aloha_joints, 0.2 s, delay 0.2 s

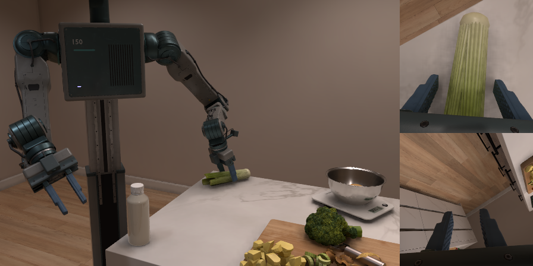R joints 26 -1 96 24 -82 -3, 707 -143 192, 59 43 -68, -27 90 33, 36. L joints -33 42 130 17 -101 -55, 235 444 31, -8 34 -94, 98 19 -1, 75. Torso joints 939. Camera 1569 -141 552, -92 32 -23, 33 94 0
[-0.581, 0.732, 2.261, 0.305, -1.763, -0.968, 0.68, 0.454, -0.018, 1.684, 0.426, -1.438, -0.049, 0.32, 0.939]

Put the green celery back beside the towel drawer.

[-0.585, 0.721, 2.238, 0.292, -1.738, -0.983, 0.68, 0.454, -0.019, 1.683, 0.426, -1.437, -0.049, 0.32, 0.939]
